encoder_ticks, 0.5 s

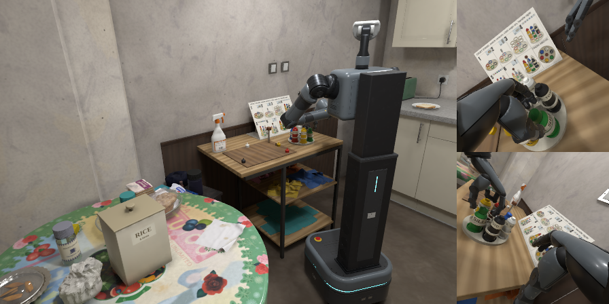R joints 55 26 -22 39 92 -72 -77, 707 -161 135, 7 28 -96, 26 92 29, 96, tips 17 -13 122, 29 106 123, 6 107 125, -18 107 121. L joints 36 23 -65 100 2 -94 100, 539 14 107, 7 -4 -100, -88 -46 -4, 45, tips 17 -16 123, 26 -78 125, 6 -77 124, -13 -41 65. Torso joints 744. Base. Camera -1325 985 762, 91 -18 -37, -21 -98 -5
2673,2346,1798,2488,3095,1230,1167,96,17,-13,122,29,106,123,6,107,125,-18,107,121,2454,2315,1304,3182,2075,975,3186,45,17,-16,123,26,-78,125,6,-77,124,-13,-41,65,744,0,0,2048

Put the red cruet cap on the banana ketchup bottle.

2672,2346,1798,2490,3095,1230,1167,95,17,-13,122,29,106,123,6,107,125,-18,107,121,2473,2327,1322,3230,2099,929,3173,45,17,-16,123,26,-77,125,6,-77,124,-13,-41,66,744,0,0,2048
